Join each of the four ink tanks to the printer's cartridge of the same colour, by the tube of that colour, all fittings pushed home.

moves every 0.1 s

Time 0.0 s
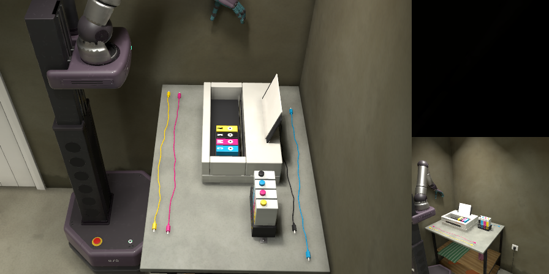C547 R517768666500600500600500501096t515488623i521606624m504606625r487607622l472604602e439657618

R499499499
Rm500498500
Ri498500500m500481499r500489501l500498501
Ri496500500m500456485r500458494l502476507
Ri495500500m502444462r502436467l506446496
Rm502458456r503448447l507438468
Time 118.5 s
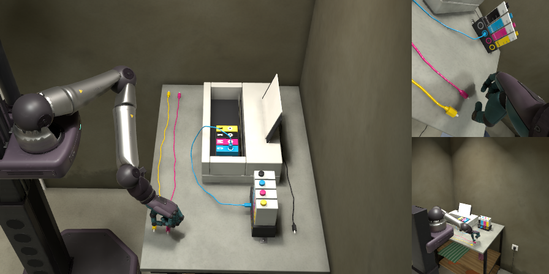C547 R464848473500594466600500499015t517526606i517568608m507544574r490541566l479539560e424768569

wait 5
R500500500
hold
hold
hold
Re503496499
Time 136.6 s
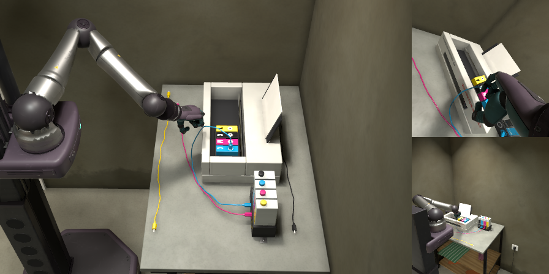C547 R484815559518598501581485557014t517526606i517568608m506543574r490540566l479539560e391733589

R486533557506511509500e475496505
R486533557507511508500e482497503
R486533556508512507500e484499503
R486533556509512507500e490501502
R486533556509512507500e492504502
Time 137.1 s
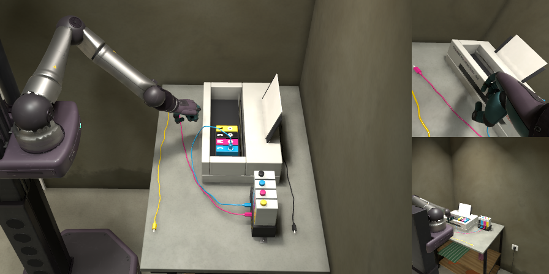C547 R478831585505599510591491540014t517526606i517568608m506543574r490540566l479539560e383732590

R486533556509512507500
R486533556509512506500
R486533555509511506500
R487530550508510506500e507510500
R489525544507509505500e507511500
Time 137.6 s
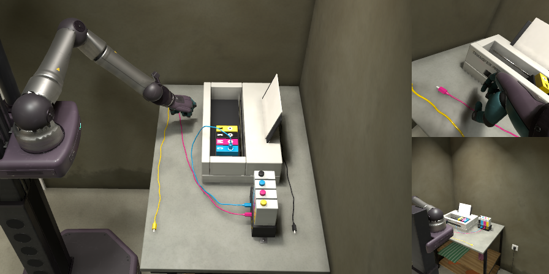C547 R472846611498597523597497522014t517526606i517568608m506543574r490540566l479539560e384735591

R492518532506507504500e506510500
R494511520504505502500
R497505509
R498502504
hold
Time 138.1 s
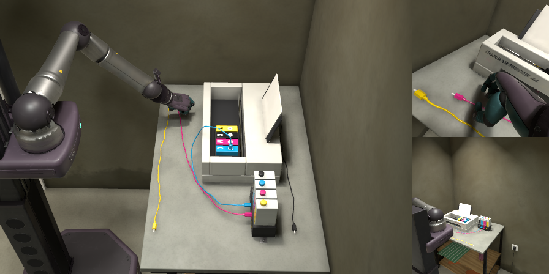C547 R470851621496596529599500515014t517526606i517568608m506543574r490540566l479539560e386738591

hold
hold
R498501502
R496503507
R493508515500501500500
R491512522
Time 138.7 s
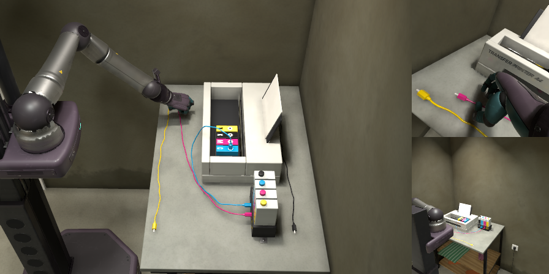C547 R469853624496596529599499515014t517526606i517568608m506543574r490540566l479539560e385739591

R491515523
R492516520501501500500
R495515512
R497513506
R498508501500500500500
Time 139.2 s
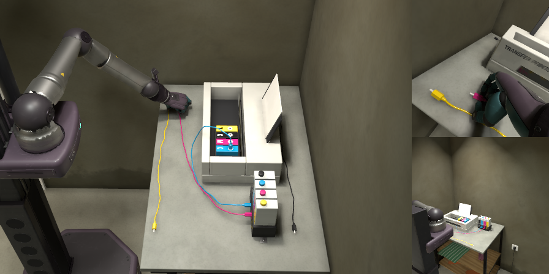C547 R466860632496596529599500513014t517526606i517568608m506543574r490540566l479539560e386745591

R499504499
R499501499
Ri500499500
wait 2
Rt500505500i500495500
hold
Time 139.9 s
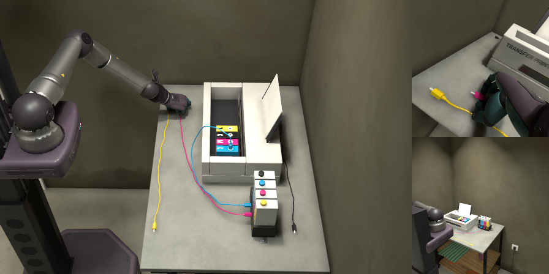C547 R466861632496596529599500514012t517528606i517565608m506543574r490540566l479539560e386746591

Ri500495500
R500501499i501495500
Ri501495500
Rt500498500i501495500
Ri500495500
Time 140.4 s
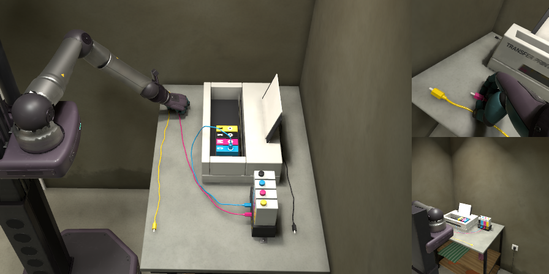C547 R466861632496596529599500514006t518530606i519558608m506543574r490540566l479539560e386746591

Ri500495500
Ri500495500
Rt500502500i500499499
Rt500505499i501497498m500500498r500500498l500500498
Rt500508498i501495497m500500497r500500497l501500497
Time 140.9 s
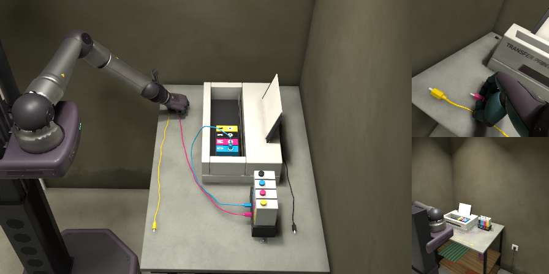C547 R466861632496596529599500514004t518531606i519556608m506543573r490540565l479539559e386746591

Rm500500497
Rt500506498i501493497m500500497r500500497l501501497
Rm500500497r500500497
Rm500500497l500500498
Rt500505497m500500497r500500497l500500498
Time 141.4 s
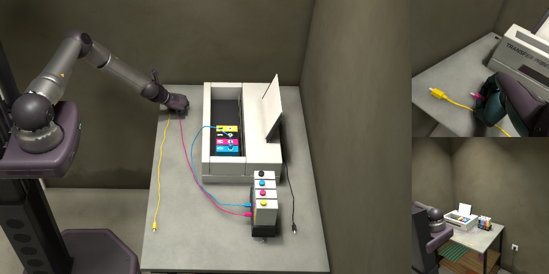C547 R466861632496596529599500514002t518533606i518557608m506544568r490540560l479540555e386746591

hold
R500501499t501511495i503487493m500500497r500501498l500501498
R500500499t502518490i504481487m500501498
R500497499t502521487i505478484m500501498r499501499
R500494499t502522486i505478484m500501498r499501498l500501499
R500487498t502520488i504480487
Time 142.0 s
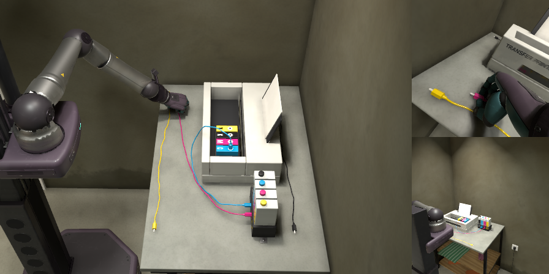C547 R466860632496596529599500513002t518534606i519556608m506545564r490541558l479541552e386745591

R501476497499499500500t501515491i503484490m500501498r500501498l500501498
R503465494495498499500t501510494i503488493m500501498
R507456489490497497500i502488493r500501499
R512450483484495496500r500502499
R516446478479493495500t501511494i503487492m500499501
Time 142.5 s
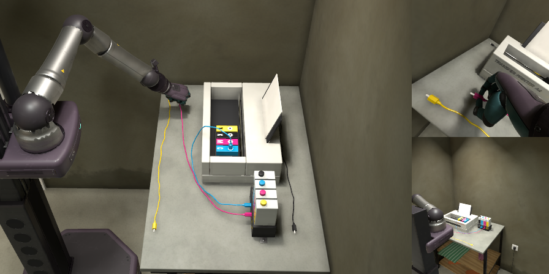C547 R468845628498598518599499517002t518534607i519556609m506546562r490542556l478542551e391728588

R520444474475491494500t501513492i503485490r500501500e542439466
R521444472472490493500t501516490i503483488e537448465
R523447470471490493500t501518489i504481487
R524452468472490492500t502520488i505480485
R526463463474491492500t502522486i505478483
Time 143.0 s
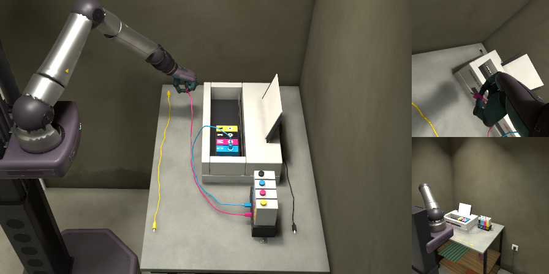C547 R479822614509597478595498532001t519534607i519555609m506545563r490543556l478542551e404705574

R529474458476492491500
R533486452478493491500t501520487i505479484
R535494449480493491500t501516490i504483488m500501499r500500499
R536499447481493490500t500514491i503484489
R536501446481493490500t501516490i504482487
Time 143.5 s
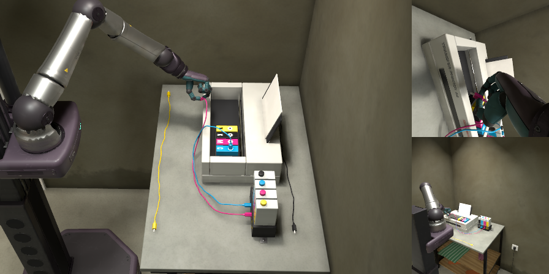C547 R493815595524584451590499543002t519534607i518556609m506545562r490543555l478542550e406705574

R537501447481493490500t501518488i504480485
R537501446481493490500t502520486i505478483m500500501e503528512
R535502449483493490500t502521486r500500501
R531501454485494491500
R524501464488495493500
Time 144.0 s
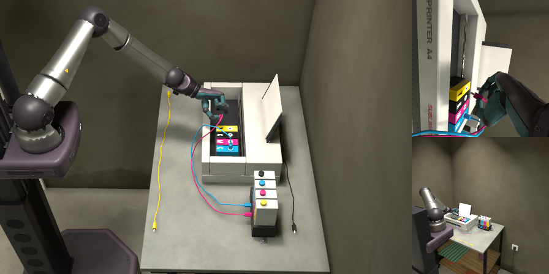C547 R512815569543560433585499553002t519534607i518556609m506546563r490543556l478542550e406718579

R515500475491497495500t501519487i505479484
R508500485495498497500t501517489i505481486r499500499
R504499492t500513492i503484489m500500499r499501499
Rt500509495i503488492
hold
